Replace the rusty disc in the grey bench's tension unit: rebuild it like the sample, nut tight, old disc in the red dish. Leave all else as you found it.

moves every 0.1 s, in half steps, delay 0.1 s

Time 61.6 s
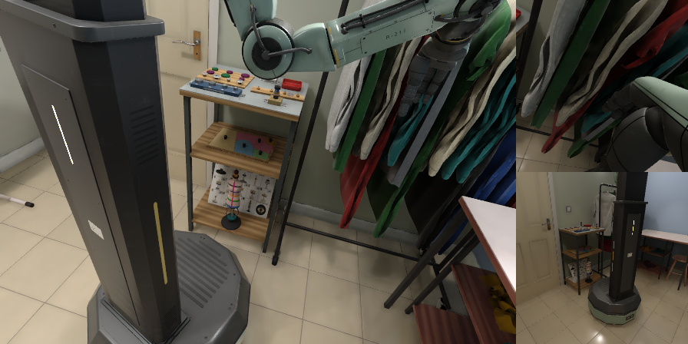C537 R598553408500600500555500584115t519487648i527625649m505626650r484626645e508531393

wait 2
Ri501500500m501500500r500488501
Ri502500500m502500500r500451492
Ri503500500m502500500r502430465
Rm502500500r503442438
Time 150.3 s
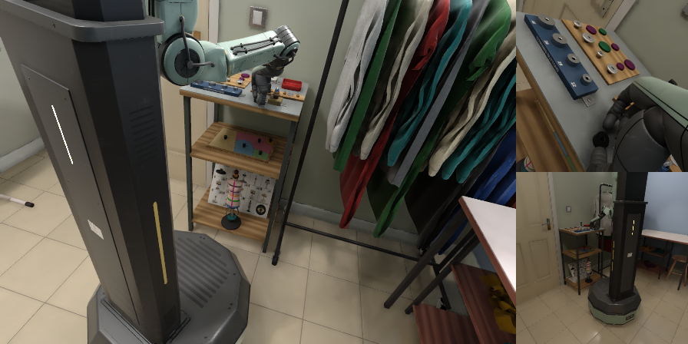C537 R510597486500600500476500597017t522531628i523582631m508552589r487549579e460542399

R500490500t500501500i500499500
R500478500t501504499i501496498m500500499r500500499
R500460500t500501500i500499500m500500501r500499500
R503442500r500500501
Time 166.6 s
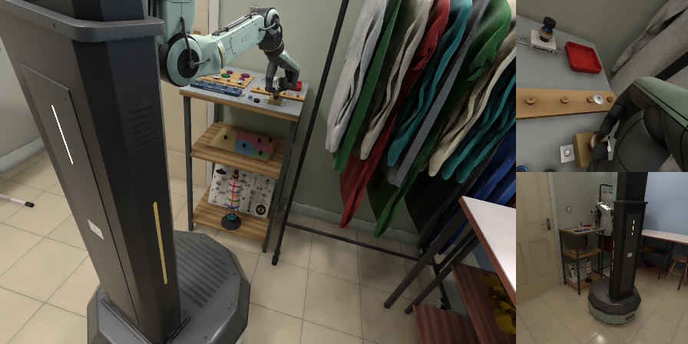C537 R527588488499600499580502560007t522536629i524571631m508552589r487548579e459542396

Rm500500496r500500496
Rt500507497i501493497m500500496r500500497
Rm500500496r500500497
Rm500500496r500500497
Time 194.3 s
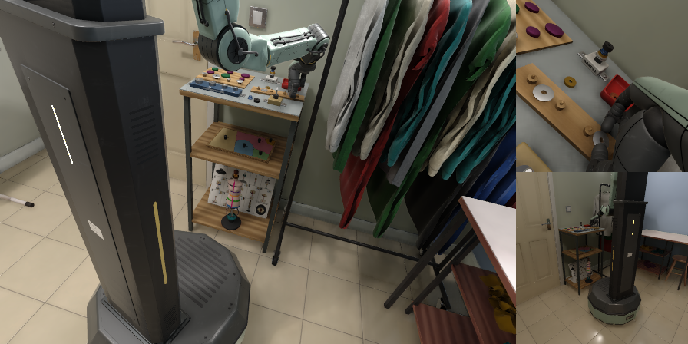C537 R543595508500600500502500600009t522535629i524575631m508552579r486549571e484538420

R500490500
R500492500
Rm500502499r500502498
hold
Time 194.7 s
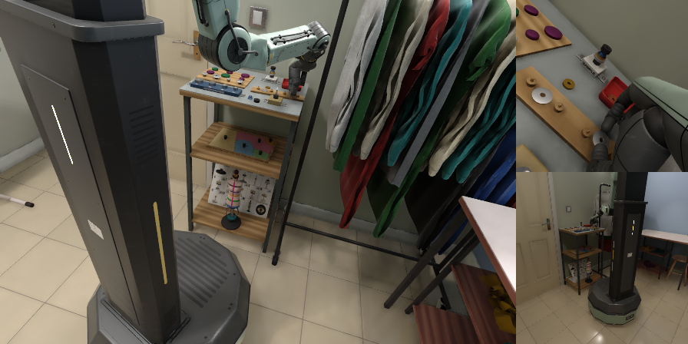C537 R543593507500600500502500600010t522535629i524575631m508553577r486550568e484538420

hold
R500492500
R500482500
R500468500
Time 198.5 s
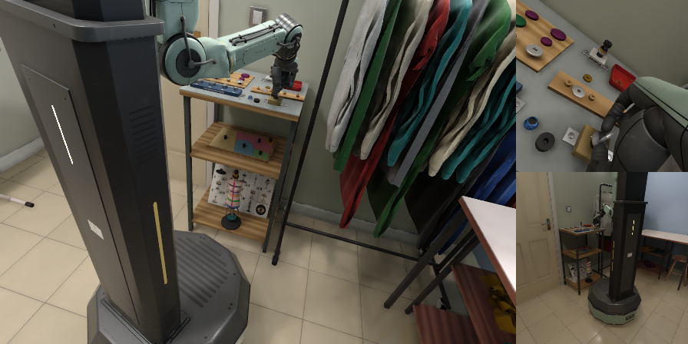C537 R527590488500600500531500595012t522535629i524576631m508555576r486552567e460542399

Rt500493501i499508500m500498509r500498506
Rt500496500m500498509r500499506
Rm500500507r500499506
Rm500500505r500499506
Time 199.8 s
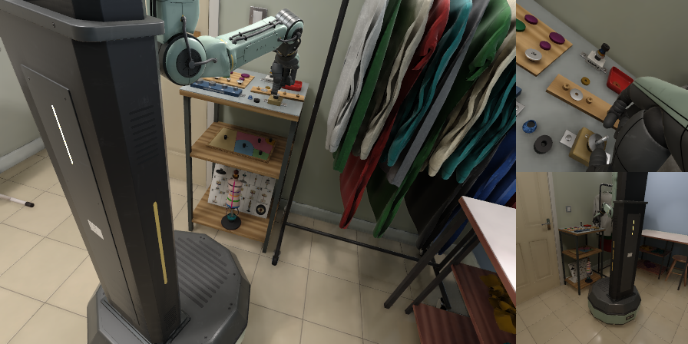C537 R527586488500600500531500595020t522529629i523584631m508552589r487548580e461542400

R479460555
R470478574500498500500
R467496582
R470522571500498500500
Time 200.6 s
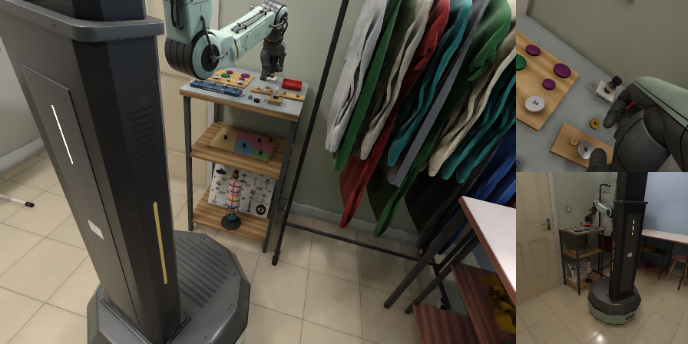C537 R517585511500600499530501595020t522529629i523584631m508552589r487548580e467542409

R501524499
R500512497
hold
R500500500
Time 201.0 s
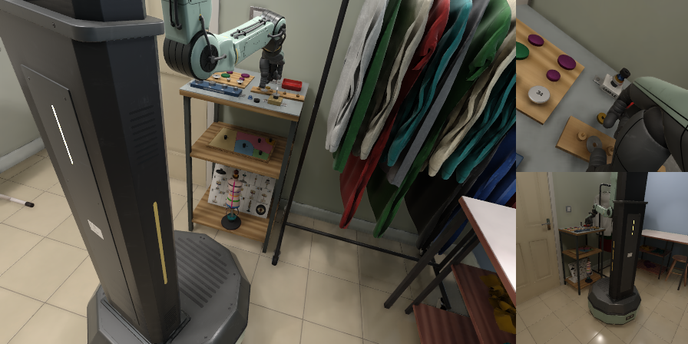C537 R517591511500600500530500595020t522529629i523584631m508552589r487548580e467542408

hold
hold
R500504500
R500510500
R500514500
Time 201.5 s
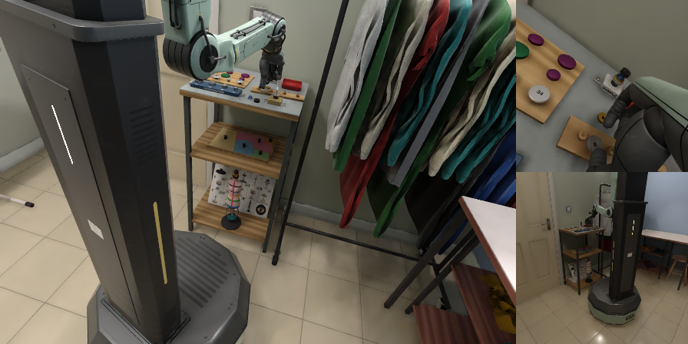C537 R518591511500600500530500595020t522529629i523584631m508552589r487548580e467542408

R500516500
R501516501
R501512501
R500506500
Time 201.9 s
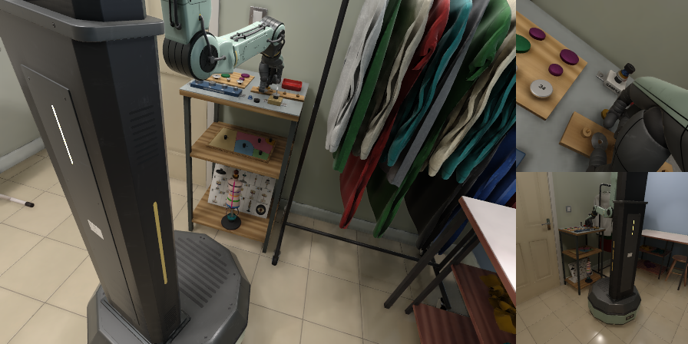C537 R518595511500600500530500595020t522529629i523584631m508552589r487548580e467542408

hold
Rt500502500i500498500
Rt500505500i501495500
Ri501495500
Ri501495500
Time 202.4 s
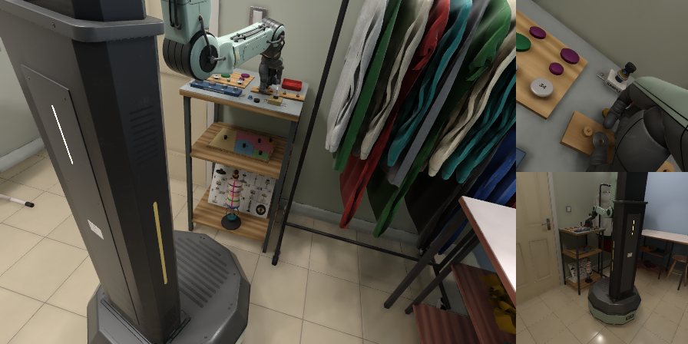C537 R518595511500600500530500595017t522531629i523582631m508552589r487548580e467542408

Ri500495500
Rt500501500i500495500
Rt500502500i501495500
Rt500504500i501495500
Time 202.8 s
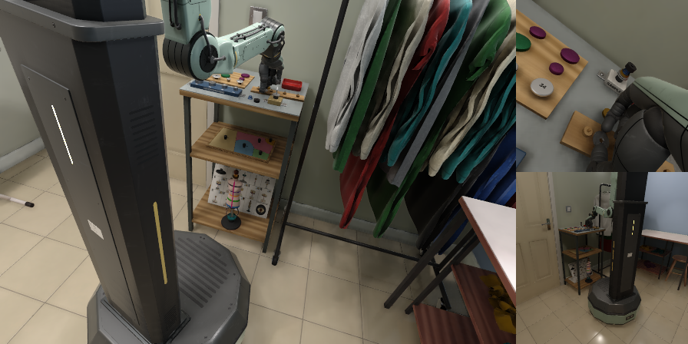C537 R518595511500600500530500595011t522534629i524575631m508552589r487548580e467542408

Rt500501499i500499499
Rt500504498i500496498m500500498r500500498
Rt501506496i501494496m500500496r500500496
Rt501507497i502493496
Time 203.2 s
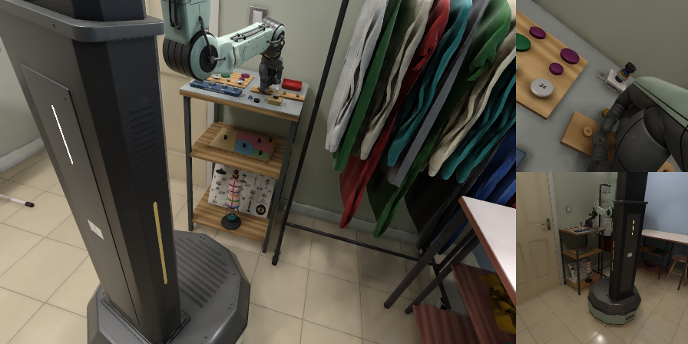C537 R518595511500600500530500595010t522534629i524574631m508552589r487548579e467542408

Rm500500496r500500496
Ri501492496m500500496r500500497
Rm500500496r500500497
Rm500500496r500501497
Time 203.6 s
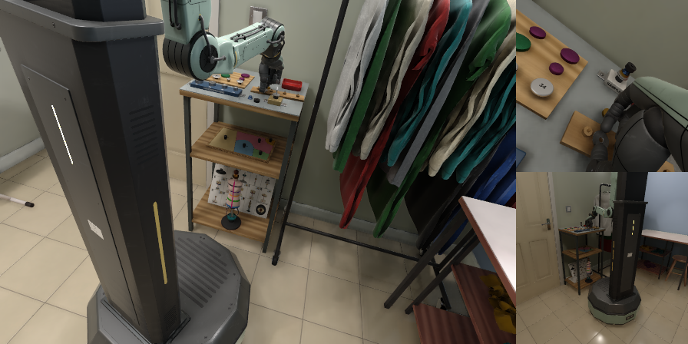C537 R518595511500600500530500595010t523535629i524575631m508552583r487548574e467542408

hold
Rm500500496r500501497
R500492500
R500480500m500501498r500501497
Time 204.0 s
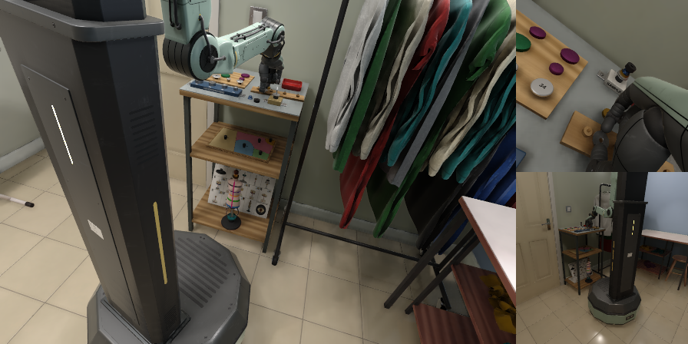C537 R518595511500600500530500595010t523535629i524575631m508553579r487550571e467542408

R500464500
R501448499
R504434490500506500500m500501499r500501499
R508430480499514501500
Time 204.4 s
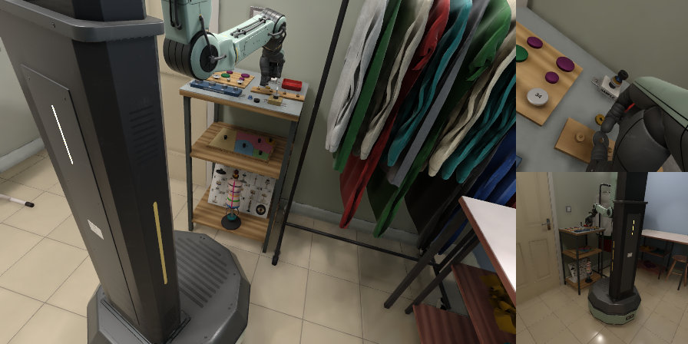C537 R518588511500600500530500595010t523535629i524574631m508553577r486551568e467542409

R514452466499522501500
R519478452500530500500
R521494447500534500500
R521500447500536500500
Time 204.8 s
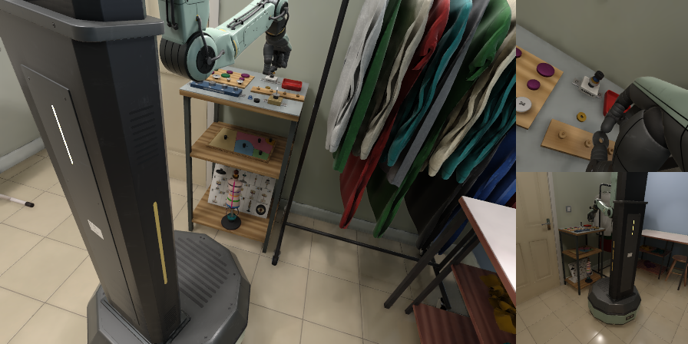C537 R521577503500600500545500589011t523535629i524574631m508554576r486551567e465542405

R522500446499536499500
R522502449497534500500
R516508457499528501500
R514516469500522500500
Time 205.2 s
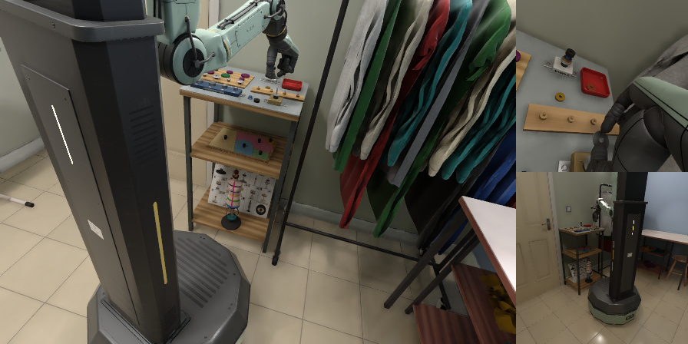C537 R526577492500600500567500574011t523535629i524574631m508554576r486551567e461542399

R508520483499512499500
R501518496
hold
hold
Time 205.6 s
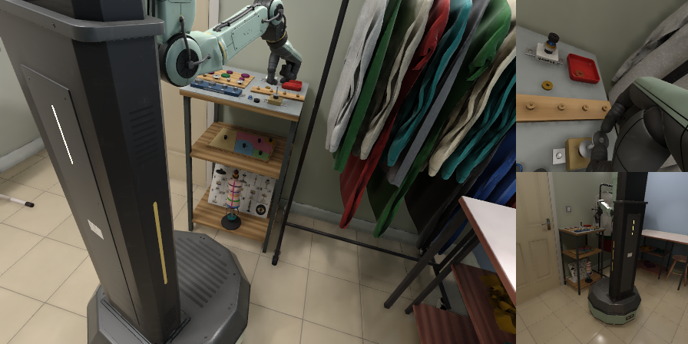C537 R528580487500600500575500567011t523535629i524574631m508554576r486551567e459542396

R500500500
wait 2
R500504500
R500508500
R499510499
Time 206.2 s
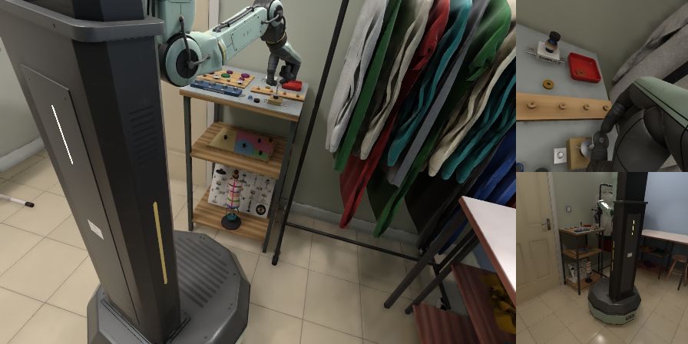C537 R527581487500600500574500567011t523535629i524574631m508554576r486551567e459542396

R500510497
R500512500
R500516500
R500522500
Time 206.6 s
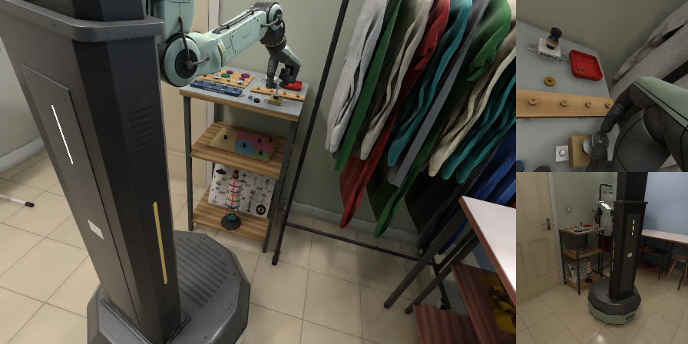C537 R527584487500600500574500567011t523535629i524574631m508554576r486551567e458542396

R500522500
R500518500
R500512500
hold
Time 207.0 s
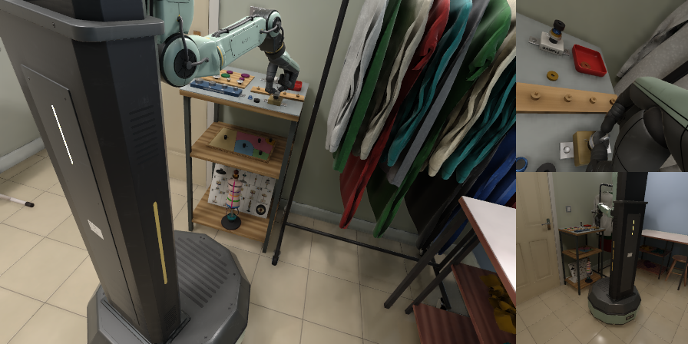C537 R527588487500600500574500567011t523535629i524574631m508554576r486551567e458542395

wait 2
R500500500
Rt500503498i501496498
Rt500499500i500499500
Ri500501500
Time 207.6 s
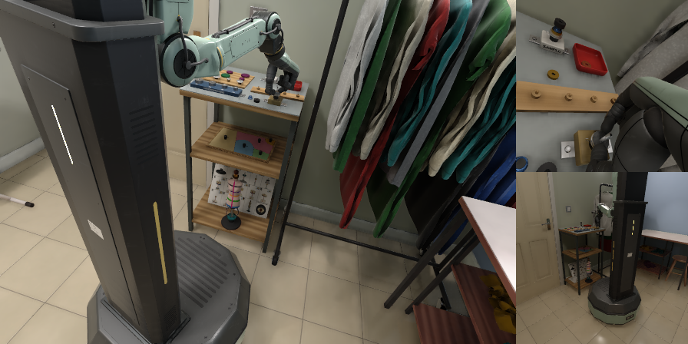C537 R527589487500600500574500567011t523535629i524575631m508554576r486551567e458542395

Rt500499500
Rt500498500i500503500m500500501r500499501
Rt500495500i499506500m500499506r500498506
Rt500494501i499508500m500498509r500499507
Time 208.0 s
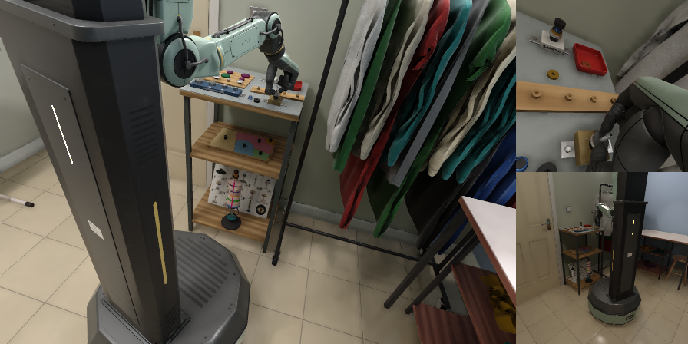C537 R527589487500600500574500567013t523533629i524576631m508554576r486551567e458542395

Rt500497500m500498509r500499507
Rm500500507r500499506
Rm500500505r500499505
hold
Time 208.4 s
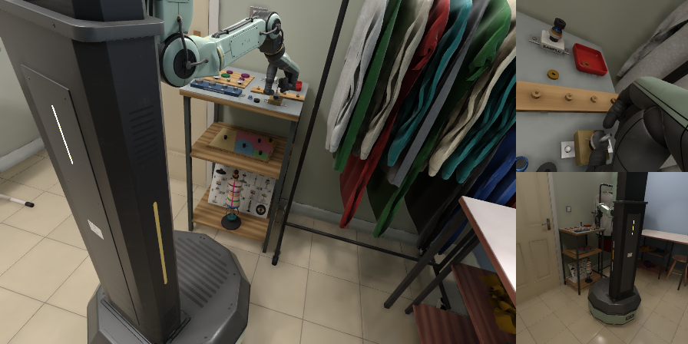C537 R527589487500600500574500567020t523529629i523584631m508552587r487549576e458542395

hold
R500490500t500501499i500499499r500500501
R500478500t500504499i500497499m500500499r500500499
R499460507500506500500t500502500i500498500m500501500r500500501
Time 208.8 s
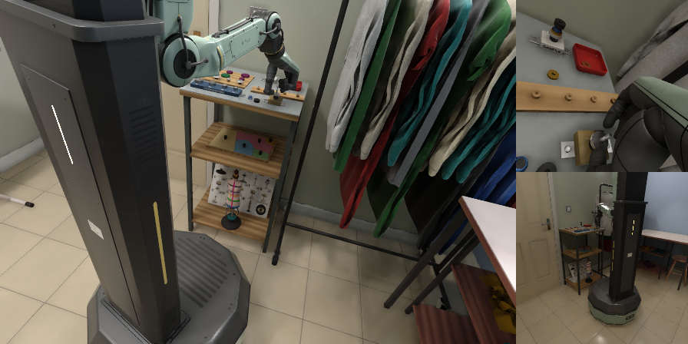C537 R527588487500600500574500567020t522529629i523584631m508552589r487549579e458542395

R497448517500512500500t500501500i500499500r500500501
R496456533500522500500t500503499i500497499m500500498r500500498
R493474547499532501500t500499500i500499500m500500501r500499500
R492490554499536501500t500501500i500497500m500499500r500500499
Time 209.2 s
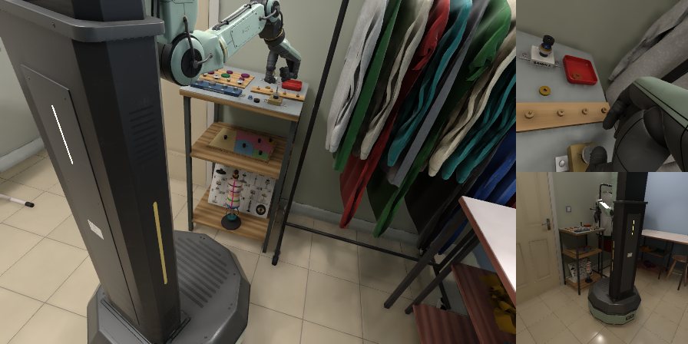C537 R527579491500600500581500559016t523532628i523581630m508553589r487549579e461542399

R491498555500536500500t500499501i500501501m500500501r500500501
R492500554500536500500
R494500552499536501500
R492500554500536503500
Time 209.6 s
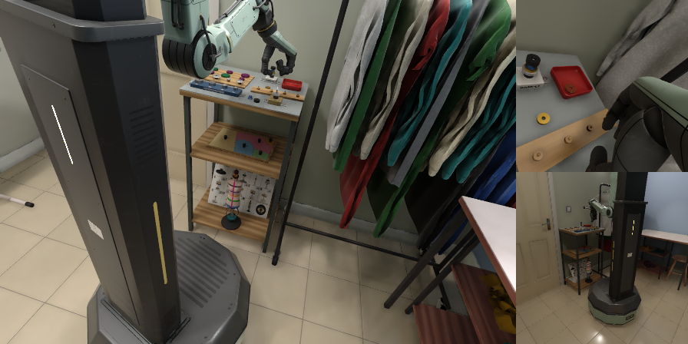C537 R525577503500600500594500534016t523532629i523580631m508552589r487548579e466542412

R492498554501536501500
R491500552500536500500
R492504551499536501500
R492522548499532501500
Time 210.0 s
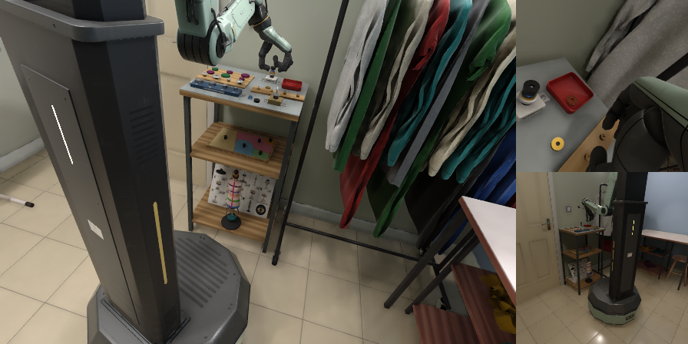C537 R523577515499600500600501506016t523532629i523581631m508552589r487548579e470538428

R495542542500528500500
R497556523500516500500
R499560507
R499548499501500501500
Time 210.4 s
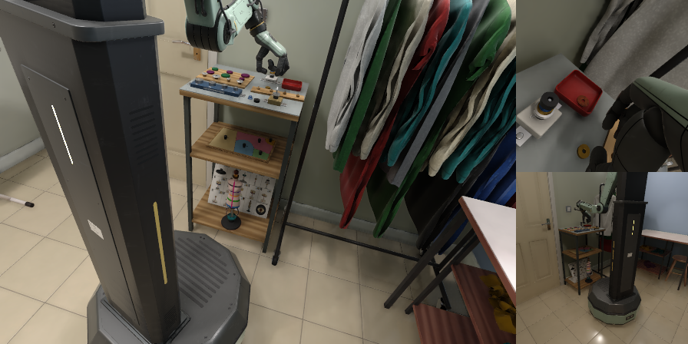C537 R522584523499600500599501486016t523532629i523581631m508552589r487548579e471534440

R499528499
R500512500
hold
hold
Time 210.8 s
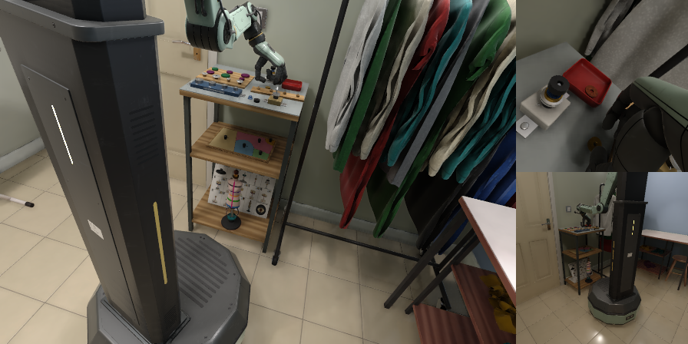C537 R522593523498600500599502486016t523532629i523581631m508552589r487548579e471534440

hold
R501508499
R500516500
R500518500
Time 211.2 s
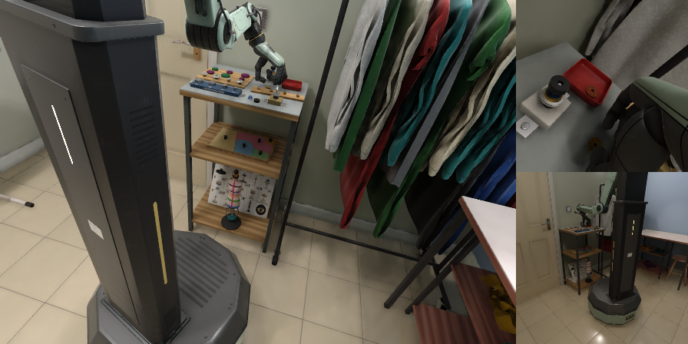C537 R522594523498600500599502486016t523532629i523581631m508552589r487548579e472534440

R500516500
R501510499
hold
hold
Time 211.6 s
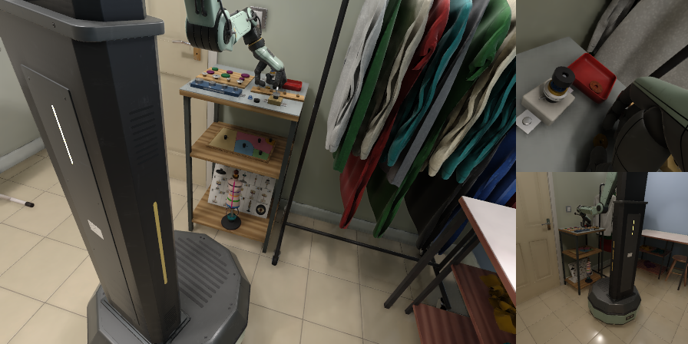C537 R522597523498600500599502486016t523532629i523581631m508552589r487548579e472534440

Rt500502500i500498500
Rt500505500i501495500
hold
Ri501495500
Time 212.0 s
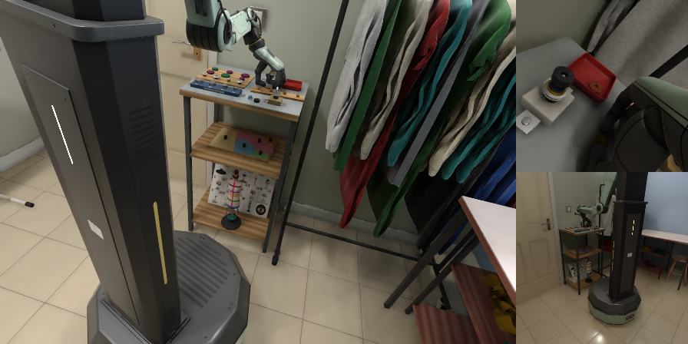C537 R522597523498600500599502486011t523535629i524577631m508552589r487548579e472534440

Rt500502500i500495500
Ri500495500
Rt499502500i500495500
Rt500498500i500499500
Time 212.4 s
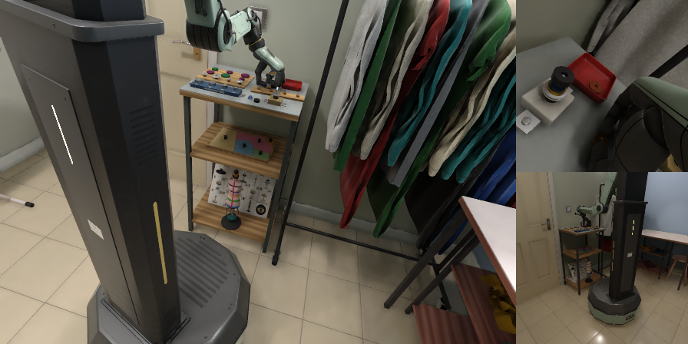C537 R522597523498600500599502486006t522537629i524572631m508552589r487548579e472534440

Rt500502498i500498498m500500499r500500499
Rt501505497i501496497m500500496r500500497
Rt500507497i501493497r500500496
Rm500500496
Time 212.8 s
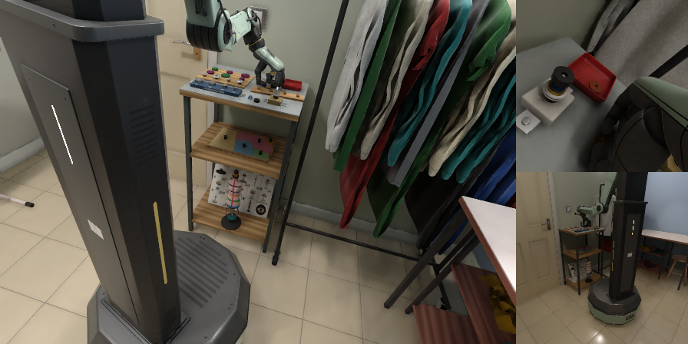C537 R522597523498600500599502486006t522537629i524571630m508553587r487548577e472534440

Rm500500496r500500497
Rt501507497m500500496r500500497
Rm500500496r500500497
Rm500500496r500501497
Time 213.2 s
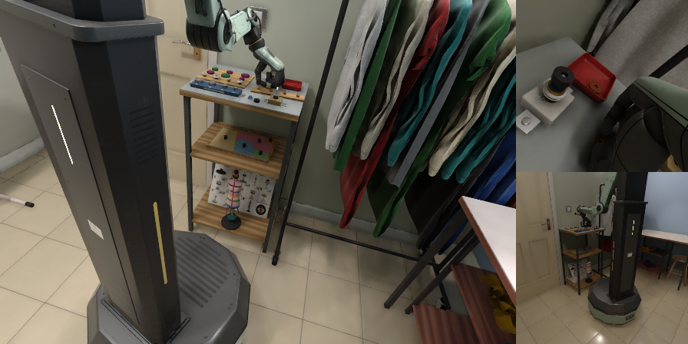C537 R522597523498600500599502486006t522537629i524571631m508553582r487548573e472534440

R500492500
R500480500m500501497r500501497
R500462500
R500446500m500501498r500501498
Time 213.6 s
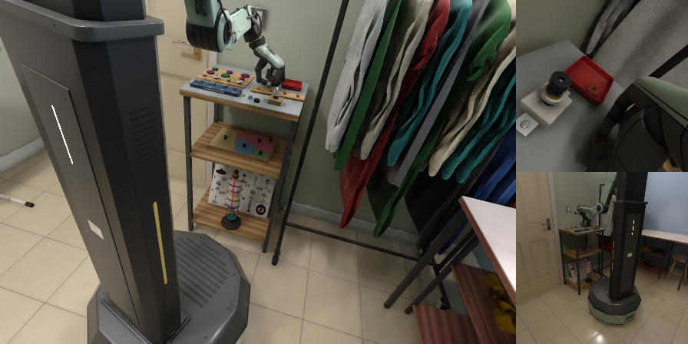C537 R522594523498600500599502486007t523537629i524571631m508553577r487550570e472534440

R501428493500496500500
R503422483500490500500r500502499
R505444466500478500500
R508472452500468500500
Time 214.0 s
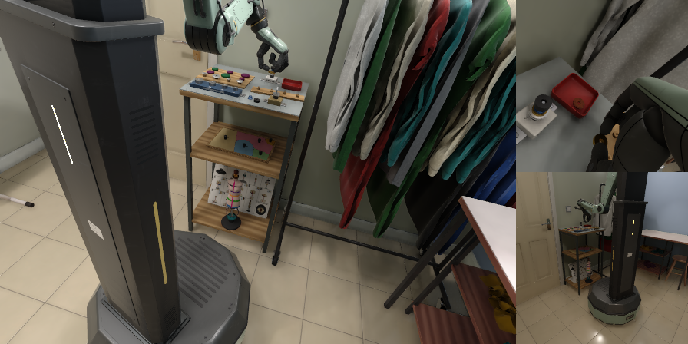C537 R522579521498600501600502492007t523537629i524571631m508554576r486551568e471535438

R509490445499466499500
R509498445500464500500
R509500445500464500500
R508500446500466500500
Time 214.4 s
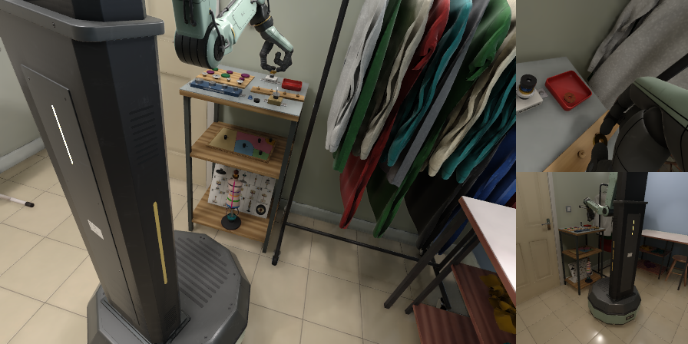C537 R524576509498600500598502519007t523537629i524571631m508554576r487552568e469540422

R508500446500466500500
R508500446500464500500
R508502446500464500500
R508502446500466500500
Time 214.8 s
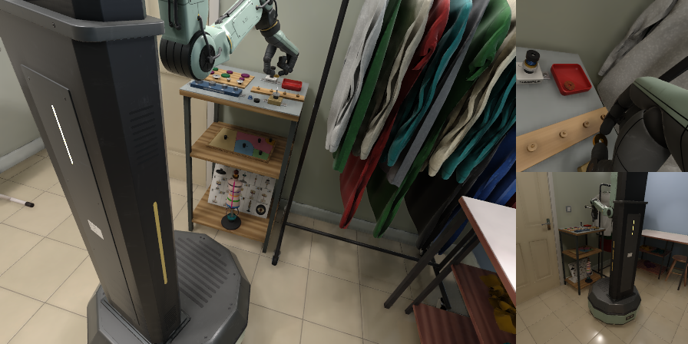C537 R526576497498600499589502545007t523537629i524571631m508554576r487552568e465542407

R507508453500472500500
R505514466500478500500
R504518482499488499500
R500518494
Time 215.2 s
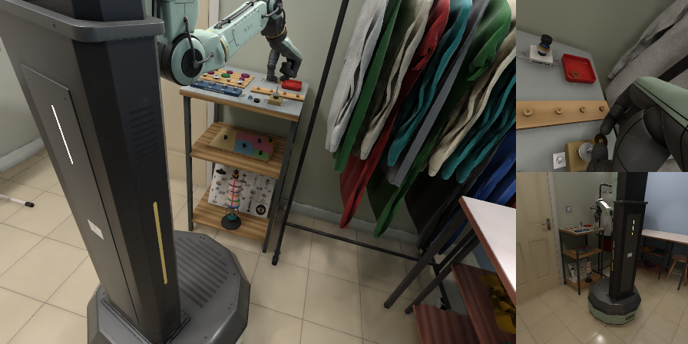C537 R528578488498600499578502562007t523537629i524571631m508554576r486552568e460542398

R500512500500500500500
hold
hold
hold
R499504499
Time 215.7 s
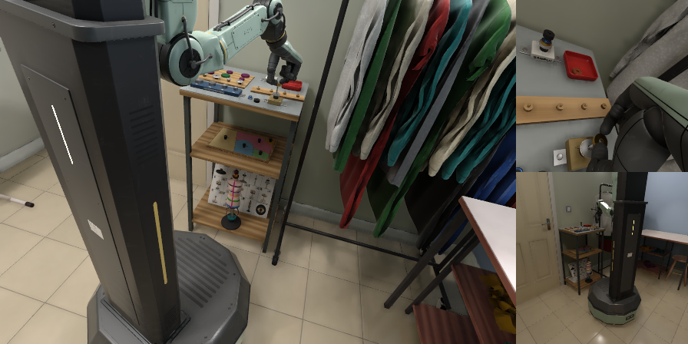C537 R528580488499600499578502563007t523537629i524571631m508554576r486552568e459542397

R499508499
R499510499
R500512500
R500520500
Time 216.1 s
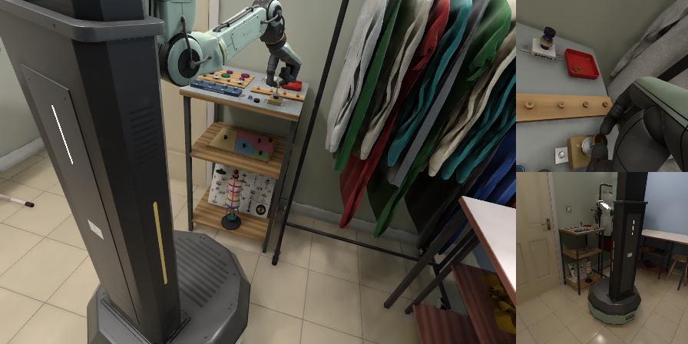C537 R527582487499600499578502562007t523537629i524571631m508554576r486552568e459542397

R500524500
R500520500
R500514500
hold
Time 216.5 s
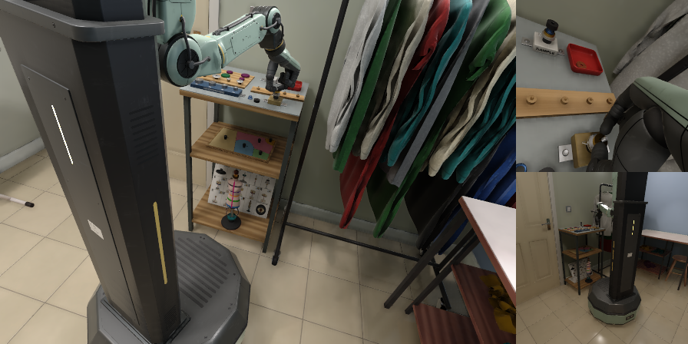C537 R527587487499600499578502562007t523537629i524571631m508554576r487552568e459542396

hold
hold
Rt500504498i501496498
Rt500501500i500499500
Rt500499500i500501500
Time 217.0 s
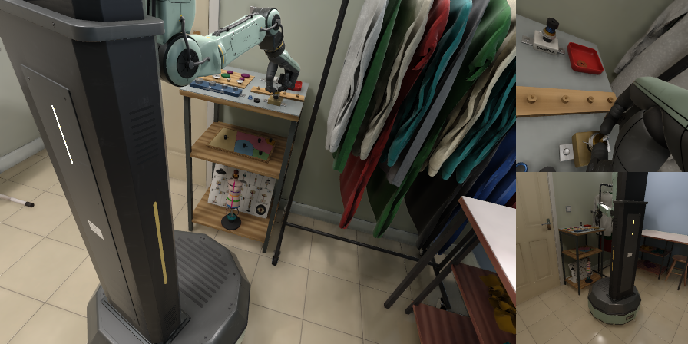C537 R527587487499600499578502562007t523537629i524571631m508554576r487552568e459542396

hold
Rt500498500i500502500
Rt500496500i499507500m500499506r500498505
Rt500494501i499509500m500500507r500499506
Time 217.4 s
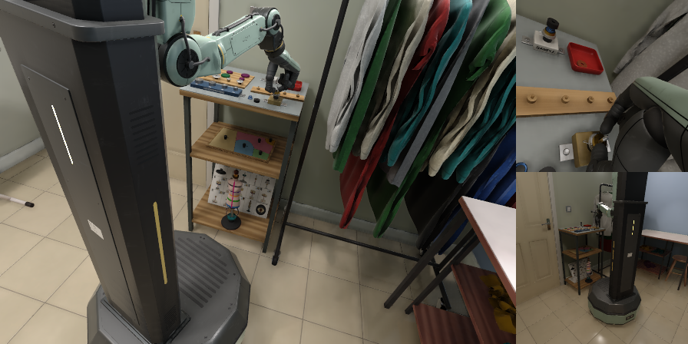C537 R527587487499600499578502562009t523535629i524573631m508554576r487552568e459542396

Rt500497500m500500507r500499506
Rm500500507r500499506
Rt500501499m500499506r500498505
Rr500499504
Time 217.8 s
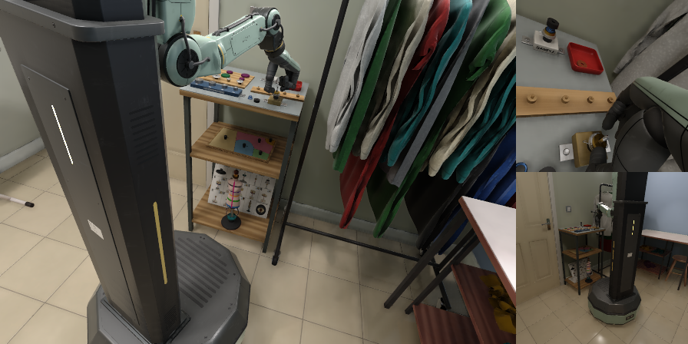C537 R527587487499600499578502562017t523531629i523581631m508553586r487549577e459542396

hold
Rm500500501r500500501
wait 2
R500492500t500501500i500499499
R497480500500498500500
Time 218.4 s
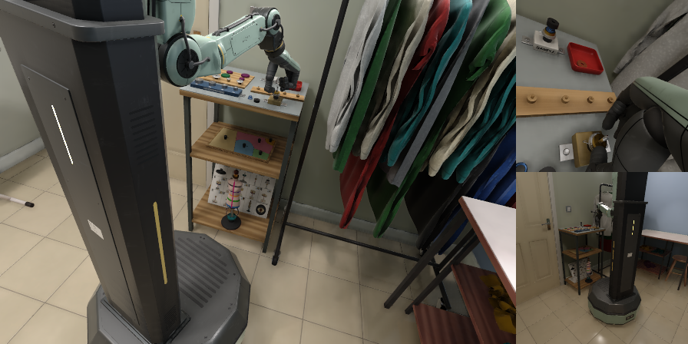C537 R527587487499600499578502562016t522532629i523581631m508552589r487549580e459542396

R493464501500492500500i500499500
R483454503500486500500
R473462505500476500500
R465480505500468500500
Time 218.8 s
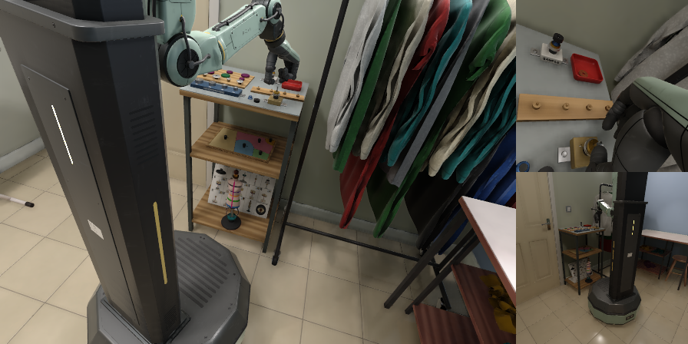C537 R525579488499600499573501569015t523532629i523580631m508552589r487549580e459542396

R460492506499466501500
R458498506499464501500
R460500506501464501500
R460500506501464501500
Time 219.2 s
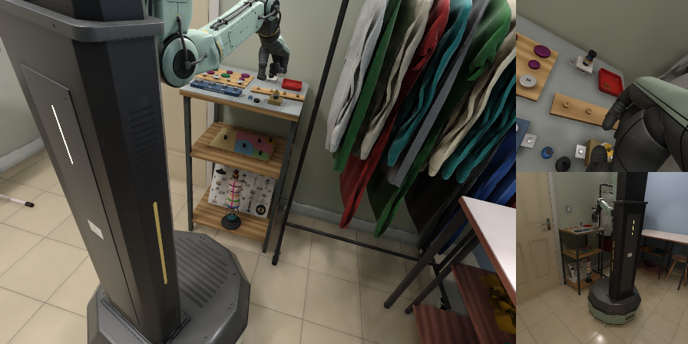C537 R516577489500600498551502586015t523533629i523580631m508552589r487549580e457542394

R460502506500464500500
R460508506500466500500
R465526505500470503500
R472546503500474503500
